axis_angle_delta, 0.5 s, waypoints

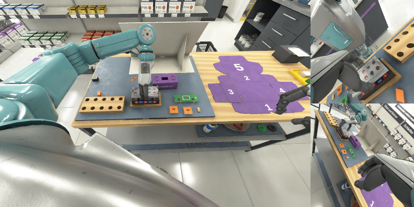R 444 -227 210, 0 0 -100, 57 82 0, 22, tips 15 28 124, 23 65 125, 6 65 125. L 415 236 86, 0 0 -100, 87 49 0, 53, tips 15 -10 124, 23 -78 125, 7 -78 125. Base. Camera 137 34 477, 50 27 -82, 47 -88 0

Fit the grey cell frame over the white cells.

right gripper: 2.2; thumb: 0.0 0.0 0.0; index: 0.0 0.0 0.0; middle: 0.0 -0.1 0.0
left position: 0.0 0.0 0.1; gripper: 6.0; thumb: 0.0 0.4 0.0; index: 0.0 -0.4 0.0; middle: 0.0 -0.4 0.0
base: 0.0 0.0 0.0
